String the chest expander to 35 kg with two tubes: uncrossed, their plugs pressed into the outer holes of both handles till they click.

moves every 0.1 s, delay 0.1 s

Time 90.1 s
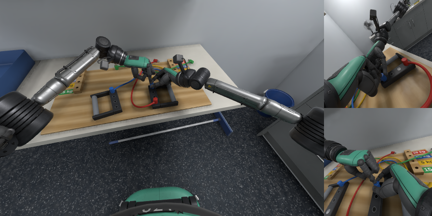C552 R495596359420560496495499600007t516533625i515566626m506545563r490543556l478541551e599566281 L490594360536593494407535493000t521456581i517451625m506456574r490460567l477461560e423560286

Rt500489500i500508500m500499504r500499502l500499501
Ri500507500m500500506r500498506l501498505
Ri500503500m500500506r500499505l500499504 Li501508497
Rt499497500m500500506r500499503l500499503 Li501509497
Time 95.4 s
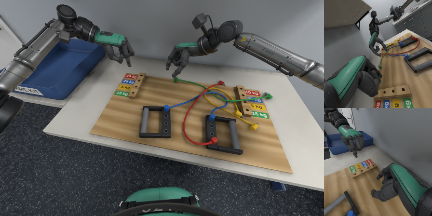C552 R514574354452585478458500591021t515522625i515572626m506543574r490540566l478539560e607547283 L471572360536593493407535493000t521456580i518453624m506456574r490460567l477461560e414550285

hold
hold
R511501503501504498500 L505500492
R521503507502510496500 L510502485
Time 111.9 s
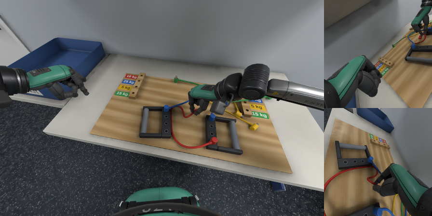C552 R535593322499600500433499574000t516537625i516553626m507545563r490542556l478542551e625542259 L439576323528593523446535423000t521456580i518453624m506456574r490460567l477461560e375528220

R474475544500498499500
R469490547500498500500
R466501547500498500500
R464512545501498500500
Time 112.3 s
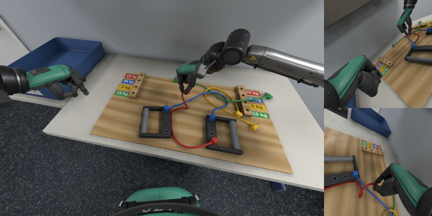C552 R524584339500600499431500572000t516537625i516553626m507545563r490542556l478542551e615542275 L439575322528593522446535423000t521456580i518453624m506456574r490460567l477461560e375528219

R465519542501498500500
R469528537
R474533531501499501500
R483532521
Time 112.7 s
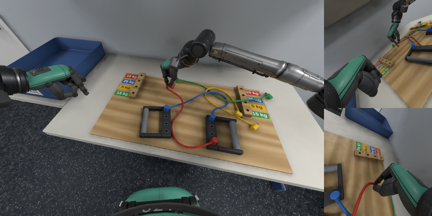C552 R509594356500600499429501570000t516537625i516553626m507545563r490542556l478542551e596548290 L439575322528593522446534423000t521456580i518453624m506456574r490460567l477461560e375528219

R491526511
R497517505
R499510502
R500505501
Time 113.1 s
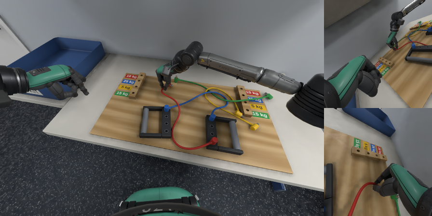C552 R507601359500600500429500570000t516537625i516553626m507545563r490542556l478542551e592551292 L439575322528593522446535423000t521456580i518453624m506456574r490460567l477461560e375528219

hold
hold
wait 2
Rt502520492i504479491m500500501
Rt500506497i501495497m500499505r500498502l501499503
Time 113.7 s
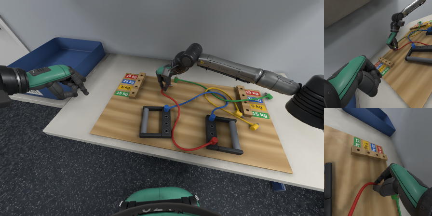C552 R507602360500600500429500570000t516537625i516553626m507545563r490542556l478542551e592551292 L439575322528593522446535423000t521456580i518453624m506456574r490460567l477461560e375528219

Rt499491499i499512499m500499509r500498507l501497505
Rt500485499i499518499m499501507r500498508l500498504
Rt500483501i499518499m499501504
Rt500490500i499510500m500500502r500501503l500500502
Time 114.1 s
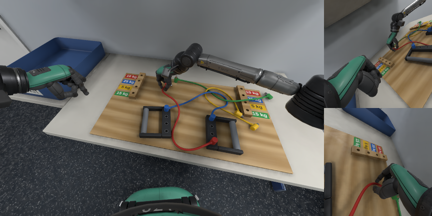C552 R507602360500600500429500570008t515530624i516562625m506544571r490540562l479539556e592551292 L439575322528593522446535423000t521456580i518453624m506456574r490460567l477461560e375528219

Rt500497500r500500502
Ri500499500m500500501
Rm500500501l500500502
hold
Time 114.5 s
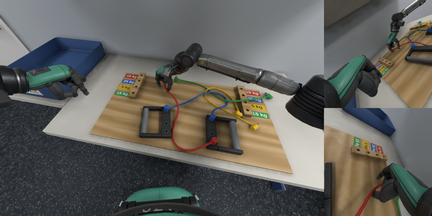C552 R507602360500600500429500570022t515521624i515572625m506544573r490540566l478539558e592551292 L439575322528593522446535423000t521456580i518453624m506456574r490460567l477461560e375528219

R500495500500501500500m500499501
R498486500501503499500
R496480501501509499500
R493481502502516498500
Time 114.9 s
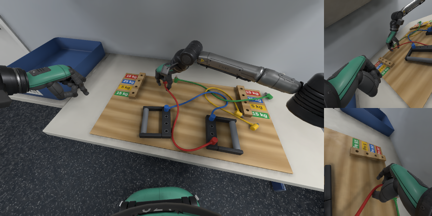C552 R506598360500600501433500574021t515521624i515572625m506543574r490540566l478539559e592549292 L439575322528593522446535423000t521456580i518453624m506456574r490460567l477461560e375528219

R491486502502521497500
R490490502503524496500
R489492503502524495500
R488493504502524495500
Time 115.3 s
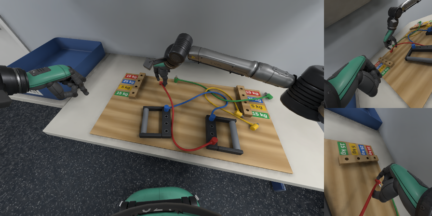C552 R503594361505600503455500589021t515521624i515572625m506543574r490540566l478539559e588548295 L439575322528593522446535423000t521456580i518453624m506456574r490460567l477461560e375528219

R488495504502523496500
R488497504502523496500
R488498503501519496500
R489498503500514497500
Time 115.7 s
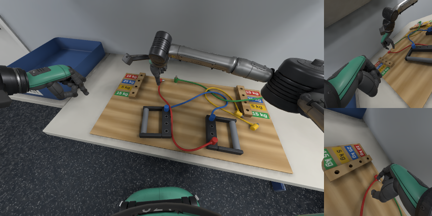C552 R499592362511599502485500599021t515521624i515572625m506543574r490540566l478539559e577546299 L439575322528593522446535423000t521456580i518453624m506456574r490460567l477461560e375528219

R492499502500509498500
R496500502500506499500
R498500501
hold
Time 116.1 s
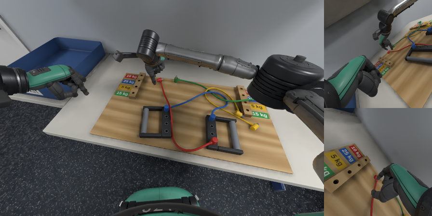C552 R496592363514599501497500600021t515521624i515572625m506543574r490540566l478539559e568545301 L439575322528593522446535423000t521456580i518453624m506456574r490460567l477461560e375528219

hold
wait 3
R501501503500498497500
R501502507500495493500
R500503509501491489500
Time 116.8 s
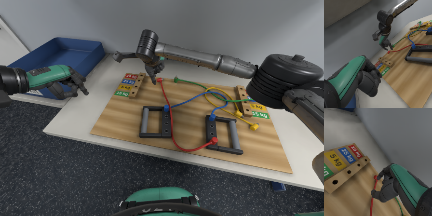C552 R496592364516599501495500600021t515521624i515572625m506543574r490540566l478539559e568545301 L439575322528593522446535423000t521456580i518453624m506456574r490460567l477461560e375528219

R499503509502489486500
R500504509503487485500
R500504508503487485500
R501506508504487486500
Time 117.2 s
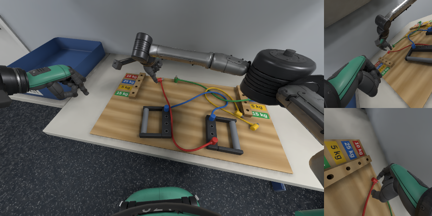C552 R497593368534594507480500598021t515521624i515572625m506543574r490540566l478539559e563543302 L439575322528593522446535423000t521456580i518453624m506456574r490460567l477461560e375528219

R500507508504488486500
R502511511504490488500
R502514512504492490500
R502517510503495495500
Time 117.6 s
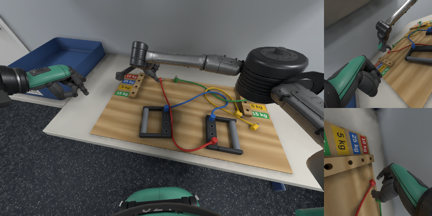C552 R498596372549586518465500594021t515521624i515572625m506543574r490540566l478539559e559542302 L439575322528593522446535423000t521456580i518453624m506456574r490460567l477461560e375528219

R501516506
R501512503
R501507502500500500500
R500504500
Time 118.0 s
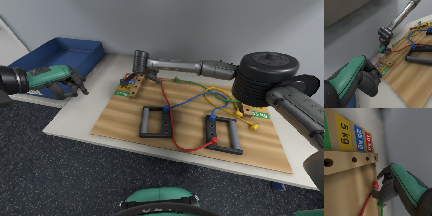C552 R498602375551584521462500593021t515521624i515572625m506543574r490540566l478539559e557544302 L439575322528593522446535423000t521456580i518453624m506456574r490460567l477461560e375528219

hold
R500500500
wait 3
R503501501t500504500i500496500
R505502502
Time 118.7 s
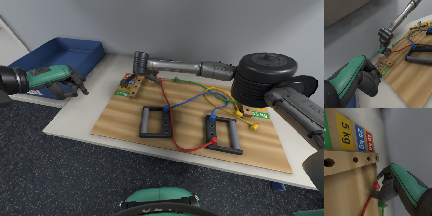C552 R499603375551584521462500593020t515522624i515571625m506543574r490540566l478539559e557545302 L439575322528593522446535423000t521456580i518453624m506456574r490460567l477461560e375528219

R504502502t500504500i500496500
Rt500503500i500496500
Rt500504500i500496500
Ri500496500
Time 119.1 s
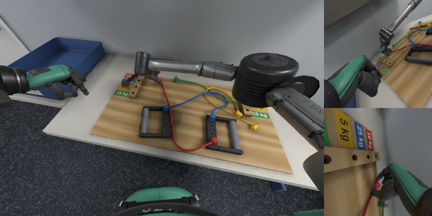C552 R500603376551584521462500593014t515526624i515567625m506543574r490540566l478539559e557545302 L439575322528593522446535423000t521456580i518453624m506456574r490460567l477461560e375528219

Rt500504500i500496500
Rt500504500i500496500
Rt500504500i500496500
Rt500504500i500495500
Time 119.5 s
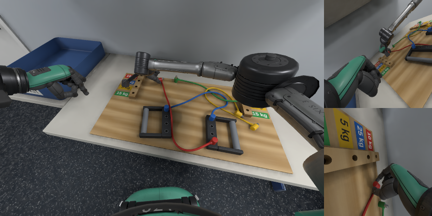C552 R499603376551584521462500593008t515530624i515563625m506543574r490540566l478539559e557545302 L439575322528593522446535423000t521456580i518453624m506456574r490460567l477461560e375528219

Rt500501499i500498499
R500498500t500505499i501494498m500500499r500500499l501500499
R501486499t501509497i502490496m500500497r500500497l501500497
R502470497500500501500t501511497i502490497
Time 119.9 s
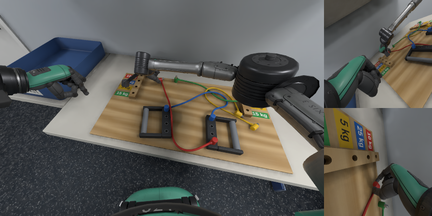C552 R499603376551584521462500593006t515531624i516561625m506543573r490540565l479539559e557545302 L439575322528593522446535423000t521456580i518453624m506456574r490460567l477461560e375528219

R504453493498500506500t501511497i502490497m500500497r500500497
R507444487495499512500i501490497m500500497r500500497l500500498
R512444479493499518500m500500497l501501498e545484496
R515451473491499521500m500500497r500500497l501501498e549492492
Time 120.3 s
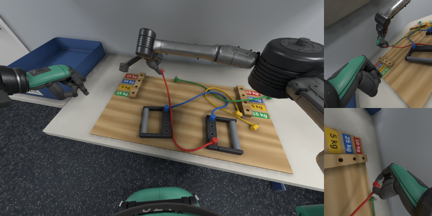C552 R501585372541589518461499592005t516532624i516561625m506544569r490540561l479539555e565538302 L439575322528593522446535423000t521456580i518453624m506456574r490460567l477461560e375528219

R517461468490499523500m500500497r500500497l500501498
R517469465490499523500
R517477462489499524500m500500497r500501498l500500498
R517482461489499524500 L502499499500501501500
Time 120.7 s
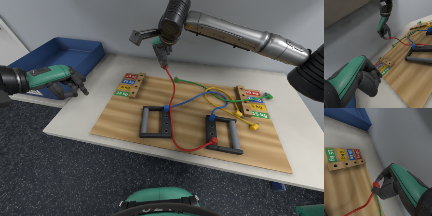C552 R506570359511599507460498592005t515532624i516561625m507544566r490540558l479541553e585536298 L439575322528593522446535423000t521456580i518453624m506456574r490460567l477461560e375528219

R516487460489499525500 L513495496500503501500
R515490459489499525500m500501498r499501499l500501499 L527491491500506500500
R514495458488499525500 L543487487500512500500
R513498457488499525500 L553485484500517500500
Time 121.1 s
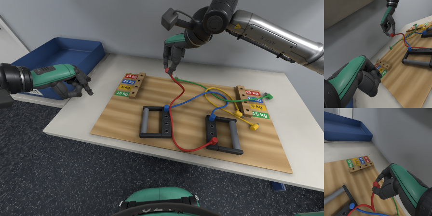C552 R510565343478597494460496591006t515532624i516561625m507544563r490541557l479541551e603540287 L446573320529594521442534426000t521456580i518453624m506456574r490460567l477461560e375529221

R511502456488498525500r500501499 L558485483500521500500
R510504455488498524500 L557488483500522499500e506529539
R509507453488498524500 L557492483500523499500e510530544
R508510451488499524500 L557496483500523499500e516529549
